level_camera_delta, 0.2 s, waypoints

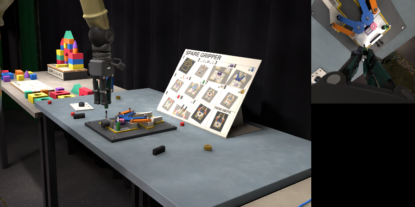R -186 303 1225, 0 100 1, -43 1 -90, 13. Base. Camera 408, 1 25 97, 100 -2 0

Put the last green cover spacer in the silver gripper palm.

R499508500500499501487 B500500500
